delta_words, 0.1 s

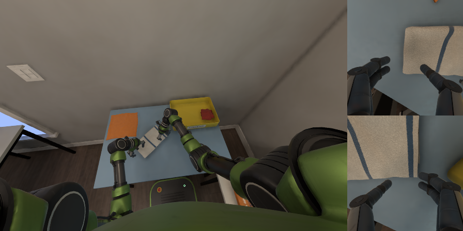R -76 861 379, -5 100 -7, 67 8 74, 56, tips 0 -37 145, 12 36 146, -12 36 147. L -256 838 259, 0 100 0, 69 0 72, 63, tips 0 41 146, 12 -39 147, -12 -40 147. Base. Head -8 56. Camera 1698, 0 83 56, 100 0 0

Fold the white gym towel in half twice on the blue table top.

R down 10 away 2 tipaway 0 open 1t500501500i500500500m500500500 L right 0 open 1t500500500i500500500m500500500 B500500500
